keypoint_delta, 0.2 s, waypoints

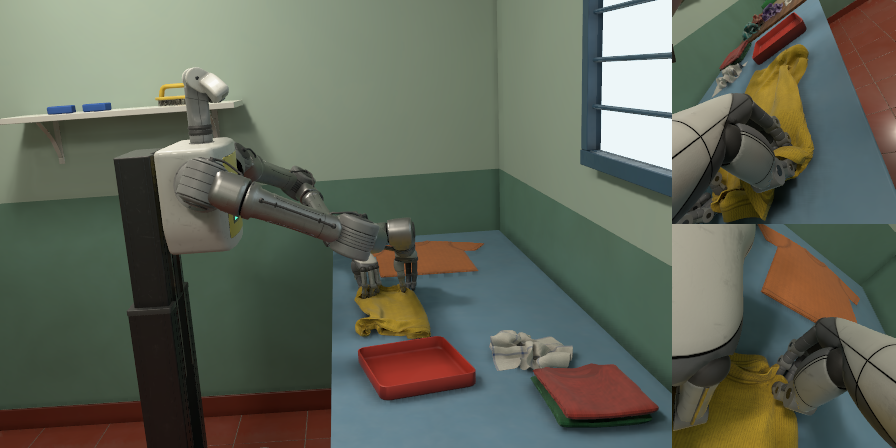R 167 665 1972, -1 100 -3, 24 3 97, 4, tips 18 44 132, 25 64 135, 6 64 135, -11 60 131. L 43 663 1938, 3 100 -8, -38 9 92, 3, tips 17 -43 132, 24 -61 134, 6 -63 133, -11 -61 131. Base. Camera 1482, -2 22 98, 100 7 0

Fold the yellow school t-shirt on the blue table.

R502463484500501506498501498t500508497i499492497m500495498r500499500 L501465487501501499498502507t500490497i500505498m500501500r500500500 B501500500
